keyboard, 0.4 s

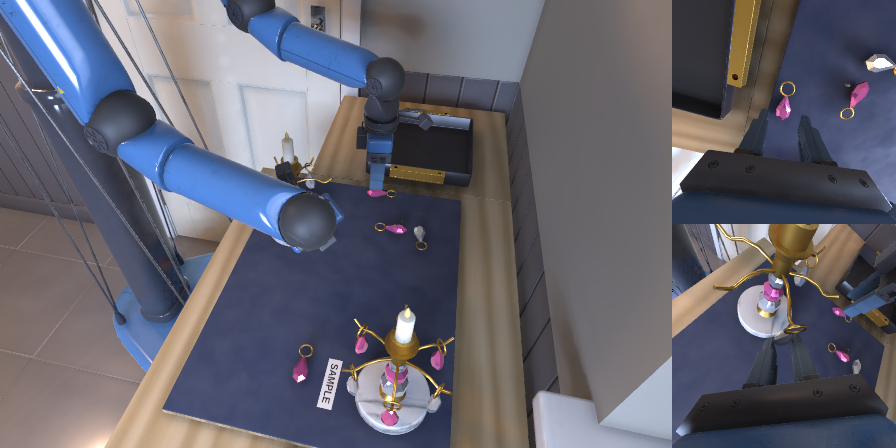R -41 566 567, -1 72 70, 79 -42 45, 24. L 85 601 747, 0 100 0, -9 0 -100, 42. Base. Camera 668, 0 71 71, 100 0 0

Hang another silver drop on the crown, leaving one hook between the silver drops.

R> a7 f12 w11 x24
